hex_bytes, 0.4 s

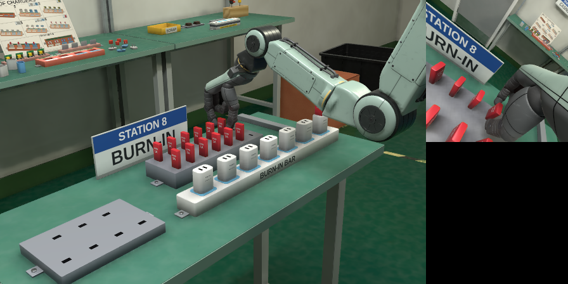R 11 469 1288, 0 100 0, -72 0 69, 18, tips 20 30 148, 20 82 150, 8 52 89, -13 48 79. Camera 540, -1 38 93, 100 3 0

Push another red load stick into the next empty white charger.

800800800800800800E478018368008107B3802800800800800800800
